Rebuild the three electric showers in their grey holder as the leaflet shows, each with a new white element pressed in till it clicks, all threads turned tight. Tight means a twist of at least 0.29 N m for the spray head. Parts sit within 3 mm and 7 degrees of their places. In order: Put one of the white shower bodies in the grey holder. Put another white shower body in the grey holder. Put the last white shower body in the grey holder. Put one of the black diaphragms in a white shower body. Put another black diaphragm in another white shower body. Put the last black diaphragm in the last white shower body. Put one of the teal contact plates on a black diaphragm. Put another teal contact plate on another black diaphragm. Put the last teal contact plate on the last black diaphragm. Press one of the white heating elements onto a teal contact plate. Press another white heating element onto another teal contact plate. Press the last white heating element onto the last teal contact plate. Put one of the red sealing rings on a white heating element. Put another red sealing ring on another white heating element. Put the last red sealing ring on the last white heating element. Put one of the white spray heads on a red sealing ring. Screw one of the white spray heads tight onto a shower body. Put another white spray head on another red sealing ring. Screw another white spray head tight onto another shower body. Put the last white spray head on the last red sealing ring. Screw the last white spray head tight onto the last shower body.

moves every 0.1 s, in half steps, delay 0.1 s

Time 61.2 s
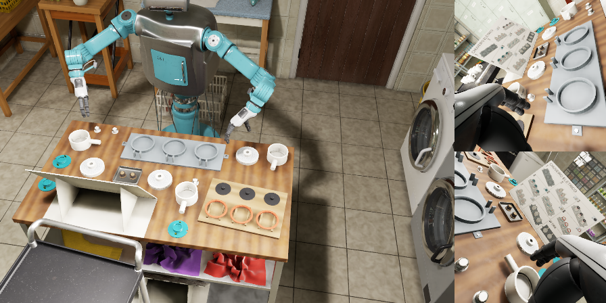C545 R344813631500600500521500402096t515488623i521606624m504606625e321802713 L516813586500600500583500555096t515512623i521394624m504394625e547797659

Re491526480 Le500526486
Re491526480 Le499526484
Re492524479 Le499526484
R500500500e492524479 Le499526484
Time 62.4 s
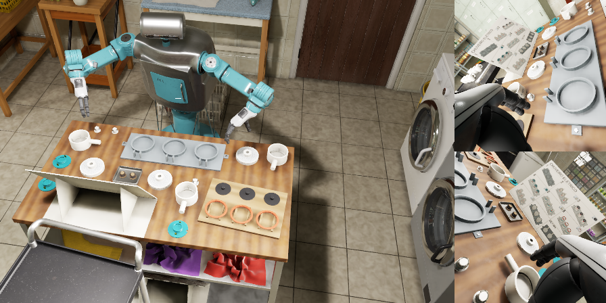C545 R344813631500600500521500402096t515488623i521606624m504606625e316816699 L516813586500600500583500555096t515512623i521394624m504394625e545813648

Re497512485 Le493516486
Re498510487 Le494514487
Re499510488 L500502500e494514487
Re499508488 Le495512489
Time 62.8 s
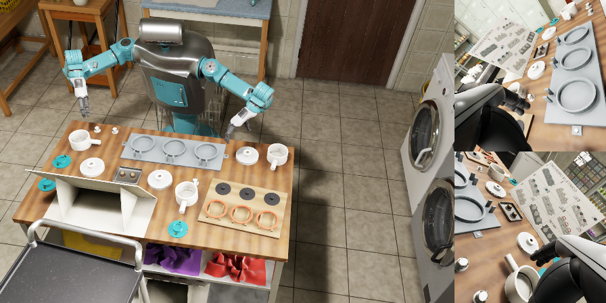C545 R344813631500600500521500402096t515488623i521606624m504606625e315818696 L516813586500600500583500555096t515512623i521394624m504394625e543816645

hold
Re497506492 L499502498e497508492
L500502500e497506492
R499506498 Le495508493
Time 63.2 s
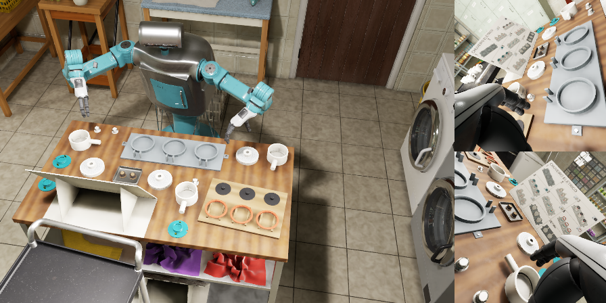C545 R344813631500600500521500402096t515488623i521606624m504606625e315820694 L516814586500600500583500555096t515512623i521394624m504394625e543818643

hold
R501500502
hold
hold
